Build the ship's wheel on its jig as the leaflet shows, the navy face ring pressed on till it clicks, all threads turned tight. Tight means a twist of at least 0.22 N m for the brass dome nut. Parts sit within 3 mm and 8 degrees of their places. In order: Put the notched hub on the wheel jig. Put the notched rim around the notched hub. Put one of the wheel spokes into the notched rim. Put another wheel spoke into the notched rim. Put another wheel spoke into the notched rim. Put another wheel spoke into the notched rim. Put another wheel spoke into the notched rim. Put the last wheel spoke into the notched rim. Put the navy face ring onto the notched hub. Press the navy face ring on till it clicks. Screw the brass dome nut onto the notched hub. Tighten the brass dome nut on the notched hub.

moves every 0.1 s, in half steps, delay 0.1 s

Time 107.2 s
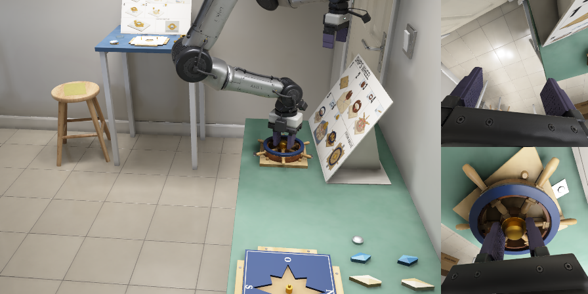C529 R553682582500600500596500471036e485603550 L605625668500600499438499422094e552592729

R502502501502384501500
R501500498502386501500e562508408
R500500500502386501500
R500500500500386500500
R502500501500384500500e574500434
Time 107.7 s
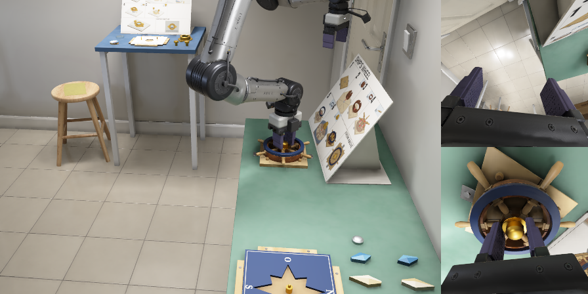C529 R552682582500600499569500572036e501605527 L605625668500600499438499422094e552592729

R502500501502384501500
R501500498502386501500
R500500500502386501500
R499500502500386500500e578490465
R502500501500386500500
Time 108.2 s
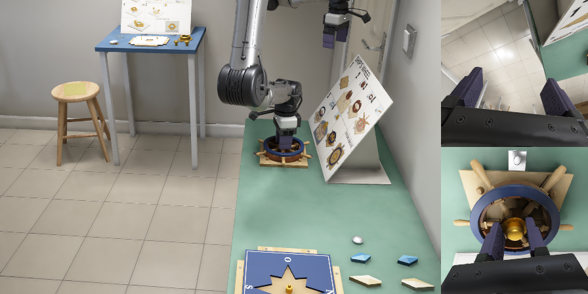C529 R552682582501600500466500594036e522604513 L605625668500600499438499422094e552592729

R503500500502384501500
R500500500500386503500
R500500500500386500500
R502500501500386500500
R500500500500386500500e578484496
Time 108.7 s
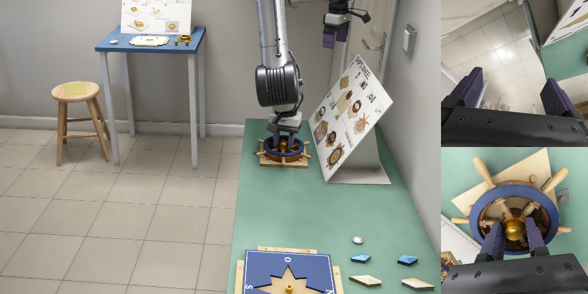C529 R552682582501600500401501513036e541600509 L605625668500600499438499422094e552592729

R500500500500384500500
R500498500502386501500
R499498502500386503500
R500500503500386500500
R502500501500384500500
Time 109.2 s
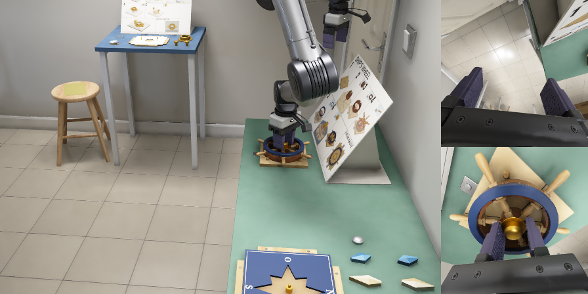C529 R552682582500600500444500417036e561595511 L605625668500600499438499422094e552592729

R500500500500384500500e582474534
R500500500500386500500
R501500498499386502500e552482529
R500500500499386502500e521494513
R497500500500386500500e507498504
